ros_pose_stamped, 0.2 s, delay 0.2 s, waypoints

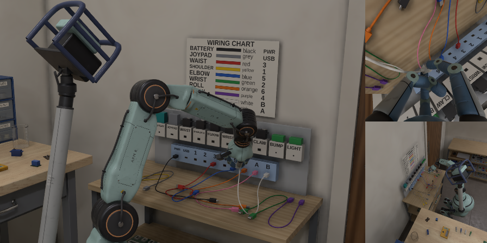R 507 -151 132, 51 32 -79, 68 41 61, 20, tips 0 28 101, 13 2 142, -14 3 143. Base. Camera -942 -800 652, 83 51 -22, 53 -85 1
pose: {position: {x: 0.5074, y: -0.1514, z: 0.1317}, orientation: {x: 0.464, y: 0.826, z: 0.282, w: 0.152}}
gripper: {position: 0.0205}
thumb: {thumb_x: 0.0000, thumb_y: 0.0281, thumb_z: 0.1007}
index: {index_x: 0.0126, index_y: 0.0018, index_z: 0.1422}
middle: {middle_x: -0.0135, middle_y: 0.0031, middle_z: 0.1428}
base: {forward: 0.0000, left: 0.0000, turn_left: 0.000}

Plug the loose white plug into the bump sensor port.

pose: {position: {x: 0.5521, y: -0.2173, z: 0.1651}, orientation: {x: 0.627, y: 0.701, z: 0.255, w: 0.224}}
gripper: {position: 0.0062}
thumb: {thumb_x: 0.0000, thumb_y: 0.0281, thumb_z: 0.1006}
index: {index_x: -0.0049, index_y: -0.0003, index_z: 0.1326}
middle: {middle_x: 0.0050, middle_y: 0.0016, middle_z: 0.1334}
base: {forward: 0.0000, left: 0.0005, turn_left: 0.000}
